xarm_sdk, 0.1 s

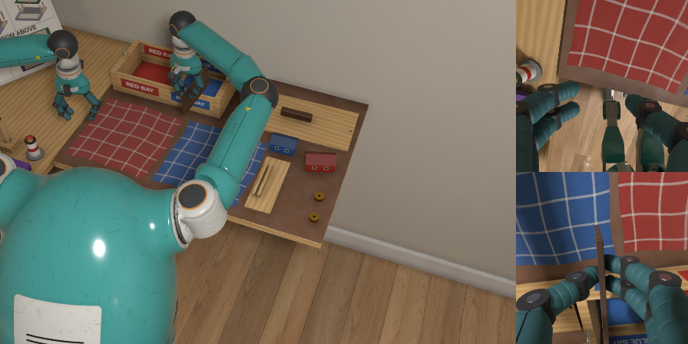R 586 -98 160, 0 -1 -100, 28 96 -1, 0, tips 0 -9 144, 12 7 146, -12 7 146. L 439 170 171, 1 1 -100, 0 -100 -1, 44, tips 0 32 145, 12 -30 147, -12 -30 147. Base. Camera -705 -429 1349, 65 6 -75, 14 -99 4
right.set_servo_cartesian([586.3, -97.9, 159.9, -179.3, 0.2, 163.9])
right.set_gripper_position(0)
right.move_thumb(0.0, -9.0, 143.9)
right.move_index(11.5, 6.6, 145.8)
right.move_middle(-11.5, 6.8, 145.9)
left.set_servo_cartesian([439.4, 170.1, 170.7, -179.7, -0.5, 0.1])
left.set_gripper_position(299)
left.move_thumb(0.0, 31.6, 145.5)
left.move_index(11.5, -29.9, 146.8)
left.move_middle(-11.5, -29.9, 146.8)
base.move(0.0, 0.0, 0.0)

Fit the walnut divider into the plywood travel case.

right.set_servo_cartesian([587.0, -97.2, 159.8, -179.2, 0.1, 163.9])
right.move_thumb(0.0, 15.4, 129.1)
right.move_index(11.5, -13.6, 135.2)
right.move_middle(-11.5, -14.0, 135.2)
left.set_servo_cartesian([440.1, 170.6, 170.3, -179.7, -0.3, 0.1])
left.set_gripper_position(300)
left.move_thumb(0.0, 31.2, 145.6)
left.move_index(11.5, -30.0, 146.4)
left.move_middle(-11.5, -30.0, 146.4)
base.move(52.0, 15.7, 1.7)
